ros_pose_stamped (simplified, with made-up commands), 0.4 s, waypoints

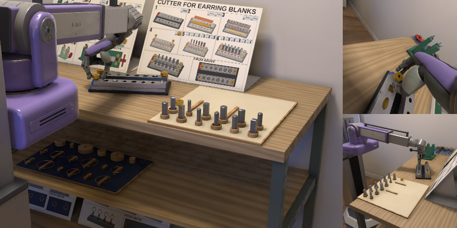R 624 180 55, 0 3 -100, -36 93 3, 31, tips 15 24 122, 24 70 123, 6 70 123, -8 32 78, -18 32 70. Base. Camera -864 -854 626, 83 42 -37, 45 -89 1
pose: {position: {x: 0.6240, y: 0.1797, z: 0.0548}, orientation: {x: -0.182, y: 0.983, z: 0.015, w: 0.004}}
gripper: {position: 0.0308}
thumb: {thumb_x: 0.0148, thumb_y: 0.0244, thumb_z: 0.1217}
index: {index_x: 0.0241, index_y: 0.0700, index_z: 0.1234}
middle: {middle_x: 0.0057, middle_y: 0.0704, middle_z: 0.1231}
ring: {ring_x: -0.0083, ring_y: 0.0318, ring_z: 0.0781}
little: {little_x: -0.0181, little_y: 0.0323, little_z: 0.0704}
base: {forward: 0.0000, left: 0.0000, turn_left: 0.000}

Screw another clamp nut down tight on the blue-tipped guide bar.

pose: {position: {x: 0.6251, y: 0.1802, z: 0.0555}, orientation: {x: -0.336, y: 0.942, z: 0.016, w: -0.006}}
gripper: {position: 0.0309}
thumb: {thumb_x: 0.0150, thumb_y: 0.0245, thumb_z: 0.1217}
index: {index_x: 0.0241, index_y: 0.0706, index_z: 0.1232}
middle: {middle_x: 0.0058, middle_y: 0.0704, middle_z: 0.1231}
ring: {ring_x: -0.0083, ring_y: 0.0313, ring_z: 0.0769}
little: {little_x: -0.0176, little_y: 0.0320, little_z: 0.0708}
base: {forward: 0.0001, left: 0.0000, turn_left: 0.000}
